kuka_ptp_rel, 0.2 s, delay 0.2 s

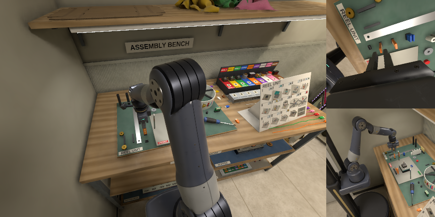R joints -16 35 86 0 60 -75, 500 124 109, -1 0 -100, 100 0 -1, 19. Torso joints 519. Base. Camera 21 134 688, 69 -18 -70, -25 -97 0

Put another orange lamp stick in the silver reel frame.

PTP_REL {A1 0.09, A2 -0.06, A3 0.24, A4 0.00, A5 -0.18, A6 -0.09}
